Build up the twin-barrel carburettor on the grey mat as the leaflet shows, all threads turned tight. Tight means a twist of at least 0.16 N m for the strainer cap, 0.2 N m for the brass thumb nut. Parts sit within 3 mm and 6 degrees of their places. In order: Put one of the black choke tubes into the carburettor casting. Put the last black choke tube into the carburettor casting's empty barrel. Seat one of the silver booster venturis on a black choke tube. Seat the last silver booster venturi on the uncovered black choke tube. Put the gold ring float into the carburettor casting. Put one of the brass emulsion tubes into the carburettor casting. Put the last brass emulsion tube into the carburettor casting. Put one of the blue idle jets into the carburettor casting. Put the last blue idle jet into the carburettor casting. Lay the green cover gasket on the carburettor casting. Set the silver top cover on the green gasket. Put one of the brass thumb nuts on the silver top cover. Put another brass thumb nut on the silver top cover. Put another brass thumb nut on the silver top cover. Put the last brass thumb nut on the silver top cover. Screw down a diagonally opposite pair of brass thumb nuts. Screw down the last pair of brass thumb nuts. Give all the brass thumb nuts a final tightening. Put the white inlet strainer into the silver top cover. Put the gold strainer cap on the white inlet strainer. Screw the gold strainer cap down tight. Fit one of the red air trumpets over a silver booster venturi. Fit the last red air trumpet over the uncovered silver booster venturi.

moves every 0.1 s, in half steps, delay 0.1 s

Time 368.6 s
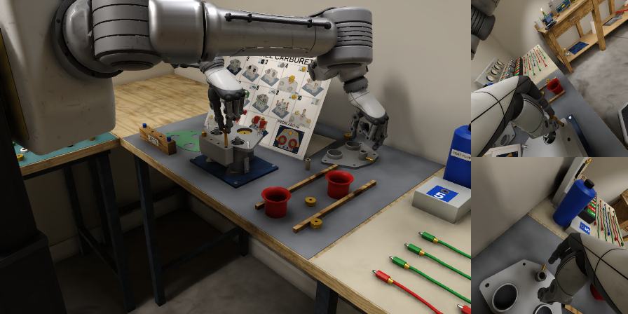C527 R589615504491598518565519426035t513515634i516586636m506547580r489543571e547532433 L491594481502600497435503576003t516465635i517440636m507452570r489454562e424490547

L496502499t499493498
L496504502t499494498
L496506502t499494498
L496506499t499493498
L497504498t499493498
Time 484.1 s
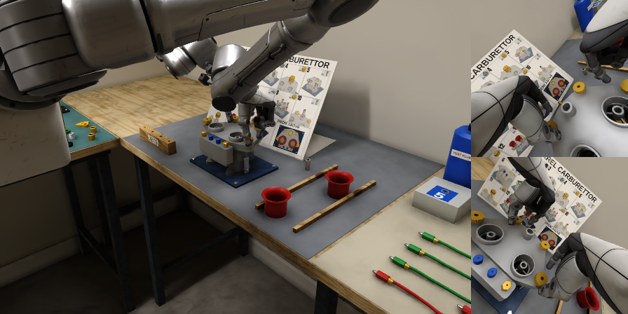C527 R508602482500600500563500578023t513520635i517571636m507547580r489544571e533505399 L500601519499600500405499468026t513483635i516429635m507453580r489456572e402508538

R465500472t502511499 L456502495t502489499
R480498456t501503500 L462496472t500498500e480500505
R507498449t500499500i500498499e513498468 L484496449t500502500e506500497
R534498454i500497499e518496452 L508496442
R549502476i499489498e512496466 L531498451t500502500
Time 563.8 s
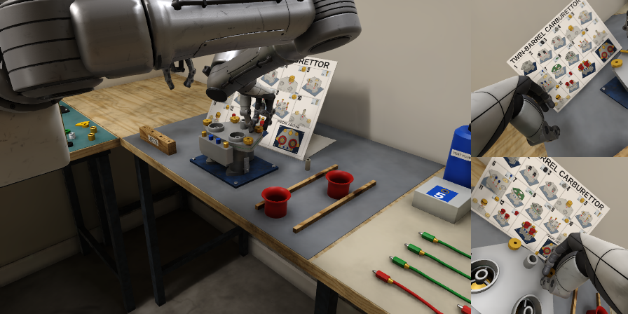C527 R511602499499600501567500574014t516533633i524550627m502577636r488546561e531518404 L452586553500600500418500442037t514476634i525423635m507422635r489457571e353494540

R528466492t499495500i500535505m503500499r501499505e502468493
R536476491499502501500i499506501m502497500r501499505
R554492487500504500500i500493500m501497500r500498504
R571512484500506500500i500489500r500499502
R582528482500508500500
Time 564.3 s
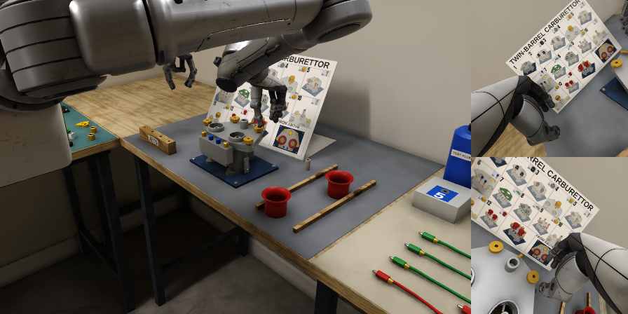C527 R520596497500600500569500572040t514524634i525583635m507579635r489544570e533513400 L453586552499600500418500443037t514476634i525423635m507422635r489457571e353494540

R584538481500508500500m500499500e510526479
R582546482501508499500e509528483
R575552483501508499500
R557554487500506500500
R534548492501504499500
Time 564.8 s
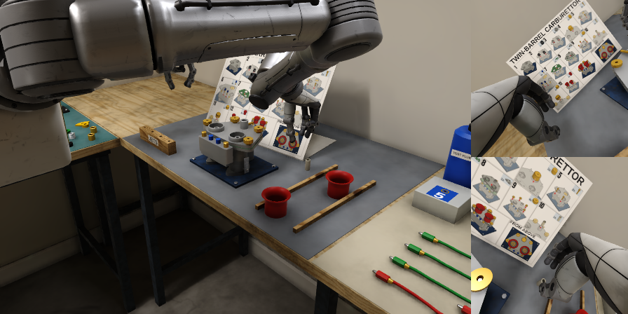C527 R542608493500600500574501567037t514524634i525577635m507577635r489544571e536520395 L453587553499600500418500442037t514476634i525423635m507422635r489457571e352494540

R514534495501502499500
R504516496
hold
hold
hold
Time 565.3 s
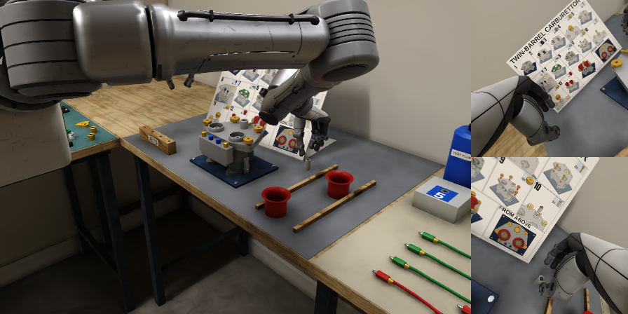C527 R547616492500600500575500566037t514524634i525577635m507577635r489544571e536526394 L453586553499600500418500442037t514476634i525423635m507422635r489457571e352494540

hold
hold
R502496496
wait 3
Rt500499501i500502501m500499500
Rt499492502i499510502m499491496
Rt497480502i496522502m498474475
Rt495472500i493528499m499474459
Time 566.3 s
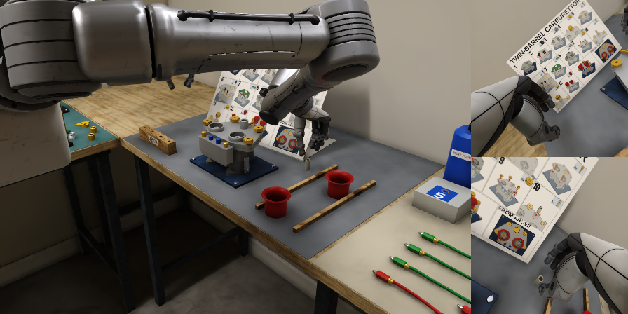C527 R547615492500600500575500566040t514522635i525581637m507574634r489544571e536526394 L453586553499600500418500442037t514476634i525423635m507422635r489457571e352494540

Rt496475497i493523496m498484459
Rm500496475
Rm501498491
Ri499504499m501499497
Rm501499497
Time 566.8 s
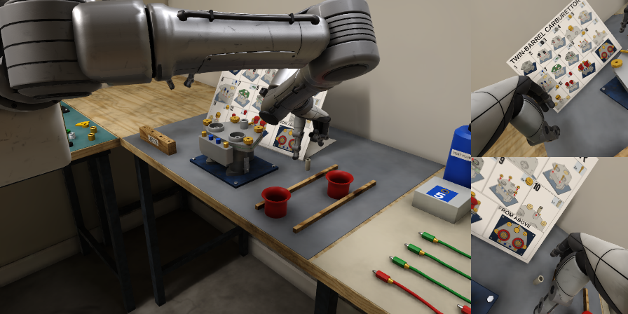C527 R547615492500600500575500566071t509491633i517608636m506548586r489544571e536526394 L453586553499600500418500442037t514476634i525423635m507422635r489457571e352494540

R500508497t501506501i499498500m501500495
R500526497t501510501i499493501m500500496
R500536497500502500500t502512501i500490501
R499536496t502511500i500490500e493524513
R499524496t502510500i500490500
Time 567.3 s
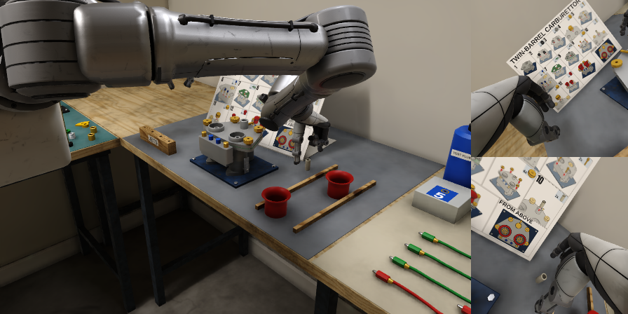C527 R547620492500600500576500565059t510500634i516603636m507547580r489544571e535530395 L453586553499600500418500442037t514476634i525423635m507422635r489457571e352494540

Rt502510500i500490500
R500500497t502511500i500490500
Rt502510500i500490500
Rt502510500i500490499
Rt501508500i500490499 Lt500500501
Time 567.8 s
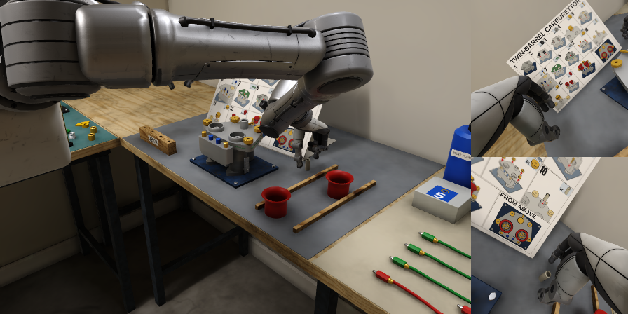C527 R547624492500600500576500565034t513517634i516587636m507547580r489544571e535532396 L453586553499600500418500442037t514476634i525423635m507422635r489457571e352494540

Rt501507500i500489500 Lt500503501i500495501m500504499
Rt501507500i500491500 Lt498512502i498484503m499517488
Rt501503500i500496500 Lt496524501i495475502m499528469
Rt501503500i500497500 Lt496528499i495472498m500525458
Rt500499500i500499500 Lt497521497i494482496m501511462
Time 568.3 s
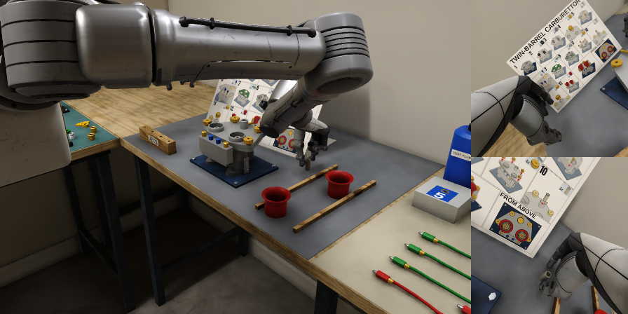C527 R547624492500600500576500565016t515527634i517573635m507547580r489544571e535532396 L453586553499600500418500442048t512489636i523406638m505442620r489457571e352494540

Rt500503499i500496499m500500498r500500499 Li495491497m501503481
Rt500503499i500495499m500500497r500500497 Lm500501493
Rm500500496r500500497 Lm500500496
Rt500502500i500498500m500500497r500500497 Lt500501500
Rt500504499i500496499m500500498r500501498
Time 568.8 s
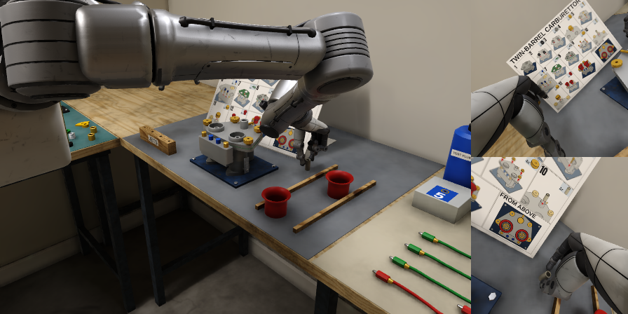C527 R547624492500600500576500565011t515530633i517568635m507547577r489544568e535532396 L453586553499600500418500442072t509509633i516388634m506454583r489457571e352494540

Rt501512498i502489497m500500498r500501498
Rt500499501i500501501m500500505r500500505 L501486504t501494501i500503501
Rr500499505 L504462516t502491501i500507501
Rt499499500i499501500m500500504r500499503 L509446536500498500500t502489500i500510501
Rt501509498i501491498m500500498r500500497 L517440558t502490500i500510500
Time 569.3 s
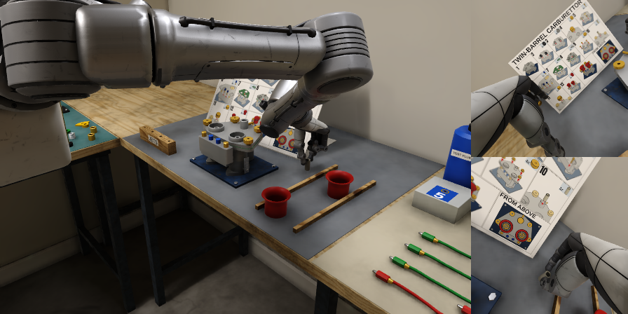C527 R547624492500600500576500565007t516533634i517566635m507547579r489544570e535532396 L453583555500600500418500443066t510504634i516391635m506453580r489457571e352492539

Rt500500501i499500501m500500501r500500501 L528448576500498500500t502490500i500509500
L536460584501496499500t502490500i500510500e554476498
Rt500501500i500499499m500500501r500500501 L540478589t502490500i500510500e566488503
Rt501512497i502490497m500500497r500500497 L543492589503496500500t502490500i500511500e571512510
Rt501516495i502486495 L545508584t502491500i500510500e577530514
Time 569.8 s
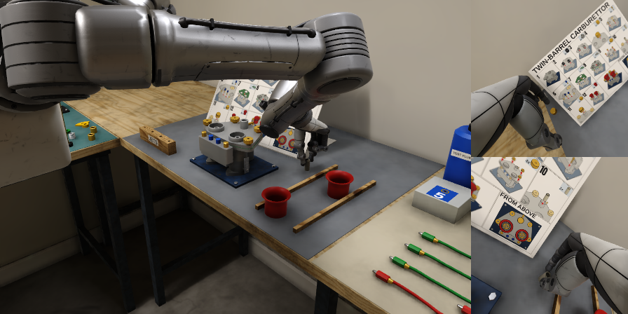C527 R547624492500600500576500565006t516534634i517565635m507547580r489543571e535532396 L461572575500600499420500441041t512488634i516408636m506453580r489457571e361486538

Rt500499500i500502500m500500501r500500501 L546526580503496500500t500498500i500503500
Rt500504499i501497499m500500501r500500501 L545544576t500494499i500507499m500500497r500500498
Rt500509497i501492497m500500497r500501498 L542558567503496500500t500502500i500503500m500499500r499500500
Rt501512496i502489496r500500497 L536570557t500499500m500500501r500500501
R499494496t501511497r500500497 L530582549501496499500t500498500i500503500m500500501r500500501
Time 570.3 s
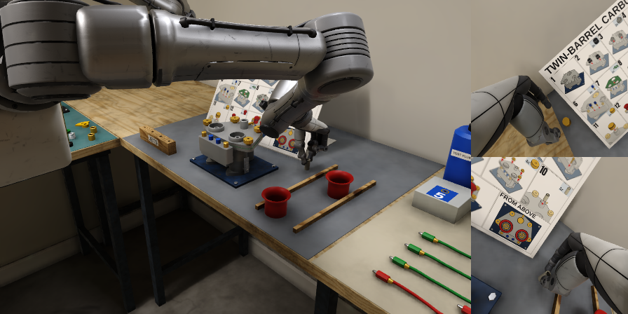C527 R547624492500600500576500565001t516537633i518562634m507547578r489544569e535532396 L473581597500600499421499438026t514479634i516420635m507453579r489457570e381496541

R494480497t500506498i501494498m500500497r500500497 L526592539t501491499i501509499m500500498r500500498e572590497
R487462501t500503500i500497500m500500497 L519598529503496500500t500501500i499500500m500500501r500500499e571592493
R473442506t500503499m500500497r500501497 L514598517t499502500i499496500m500500501r500500501e560594490
R457424513t500503499i500497499m500500497 L508598511503496500500t499504501r500500501e551596484
R443416516t500506499i500495498m500501498r500501498 L503590506i500498500
